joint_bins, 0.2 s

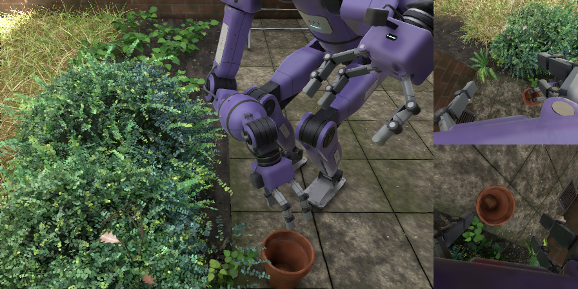R joints 59 17 -46 106 27 -81 83, 423 180 277, -1 43 -90, 32 86 41, 128. L joints -10 79 77 144 -96 67 28, 531 311 702, 64 -19 -75, -30 -95 -2, 128. Torso joints 31. Camera 1010 504 1024, -55 -56 -62, -71 70 0

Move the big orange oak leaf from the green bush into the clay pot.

done
